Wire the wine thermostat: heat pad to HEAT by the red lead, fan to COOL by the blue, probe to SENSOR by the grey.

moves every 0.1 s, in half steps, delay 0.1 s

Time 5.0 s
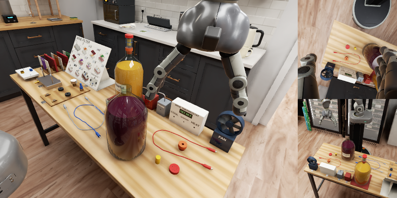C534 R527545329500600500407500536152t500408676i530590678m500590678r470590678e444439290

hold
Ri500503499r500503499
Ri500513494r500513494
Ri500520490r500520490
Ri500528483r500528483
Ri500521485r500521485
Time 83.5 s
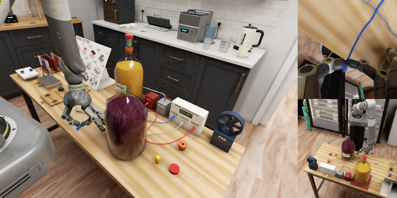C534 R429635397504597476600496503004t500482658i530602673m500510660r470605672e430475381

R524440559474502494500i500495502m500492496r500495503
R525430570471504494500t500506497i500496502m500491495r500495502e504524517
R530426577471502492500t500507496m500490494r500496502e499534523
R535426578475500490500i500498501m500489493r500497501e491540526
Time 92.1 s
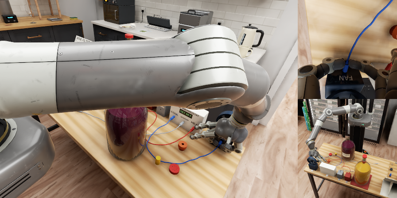C534 R585639378496598521416486552010t500482658i530614665m500515659r470619662e521522310

Rm500502500
Rr500504496
R498490499m500499500r500502498
R495478496r500502498
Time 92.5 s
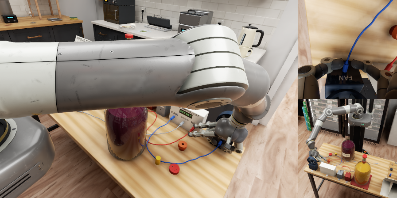C534 R585639378496598521416486552017t500479658i530625657m500519660r470623659e521522310

R487464497498500499500r500503497
R476454501497500497500t500501500e493450484
R463456511495500496500
R446466525495498496500
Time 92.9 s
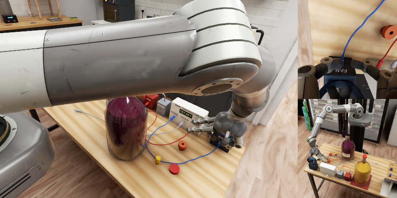C534 R581631378498598519416488552016t500479658i530625657m500518660r470622659e520514307

R430480544492498494500
R417490556491498492500
R413496565489498491500
R416500571489498491500
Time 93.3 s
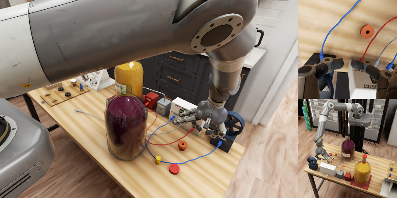C534 R565627388503599514414496551015t500479658i530625657m500518660r470622659e516501313

R423504572489498494500
R434510568489500494500e475490575
R452520556492500494500
R466534542495498496500
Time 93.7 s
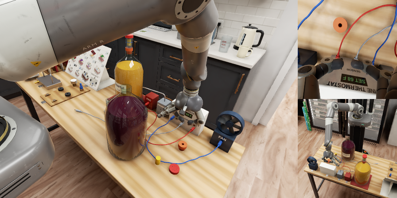C534 R550629403509599506414505551015t500480658i530625657m500518660r470622659e510495330

R484540526
R496540515
R501532506
R502524501
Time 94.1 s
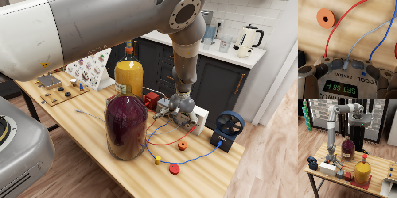C534 R547637408510599505414506550015t500480658i530625657m500518660r470622659e509500339

R502512501
hold
hold
R500500500r500503497
R500500500498500499500t500504500m500495500
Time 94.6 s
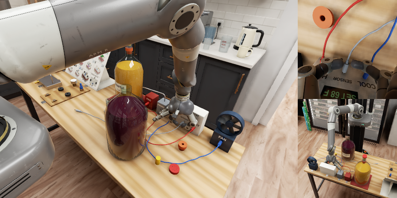C534 R547640408510599505414506550015t500480658i530625657m500518660r470622659e509503340

hold
Rt500504500r500503497
Rt500504500m500495500
hold
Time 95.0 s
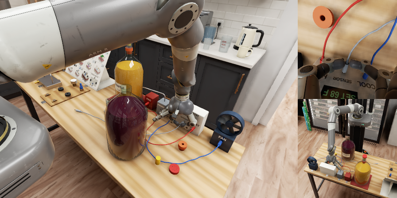C534 R547640408511599504414507550007t500483658i530625657m500514660r470621660e509503341

Rt500499500m500499500
Rt500501498i500498501m500496497r500503497
Rt500504497i500495505m500492495r500499501
Rt500507496i500493506m500489493r500495504
